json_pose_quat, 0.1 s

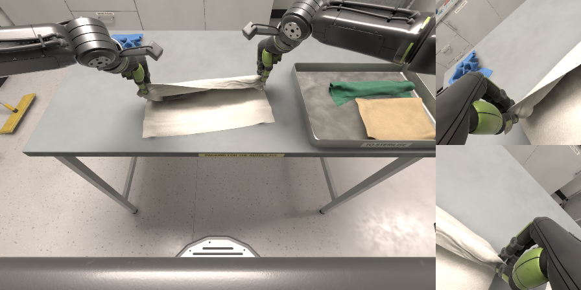R 608 -135 895, -12 1 -99, 98 17 -12, 0, tips 18 32 123, 23 46 124, 5 42 123, -10 43 56, -22 42 51. L 538 205 907, -3 -1 -100, -100 0 3, 0, tips 16 -42 125, 23 -51 126, 6 -47 125, -10 -43 56, -22 -42 51. Base. Head 0 58. Camera 93 1 1326, 53 0 -85, 0 -100 0
{"right": {"position": [0.608, -0.135, 0.895], "rotation": [0.049, -0.643, -0.763, 0.037], "gripper": 0.000, "thumb": [0.018, 0.032, 0.123], "index": [0.023, 0.046, 0.124], "middle": [0.005, 0.042, 0.123], "ring": [-0.010, 0.043, 0.056], "little": [-0.022, 0.042, 0.051]}, "left": {"position": [0.538, 0.205, 0.907], "rotation": [0.012, 0.706, -0.708, -0.007], "gripper": 0.000, "thumb": [0.016, -0.042, 0.125], "index": [0.023, -0.051, 0.126], "middle": [0.006, -0.047, 0.125], "ring": [-0.010, -0.043, 0.056], "little": [-0.022, -0.042, 0.051]}, "base": [0.000, 0.000, 0.000], "head": [0.000, 1.013]}

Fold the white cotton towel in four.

{"right": {"position": [0.593, -0.136, 0.886], "rotation": [0.070, -0.642, -0.761, 0.055], "thumb": [0.018, 0.057, 0.113], "index": [0.019, 0.034, 0.119], "middle": [0.004, 0.034, 0.118], "little": [-0.021, 0.041, 0.051]}, "left": {"position": [0.519, 0.202, 0.895], "rotation": [0.022, 0.706, -0.708, -0.016], "thumb": [0.019, -0.073, 0.110], "index": [0.020, -0.036, 0.119], "middle": [0.005, -0.033, 0.117], "ring": [-0.010, -0.042, 0.056], "little": [-0.021, -0.042, 0.051]}, "head": [0.000, 1.012]}
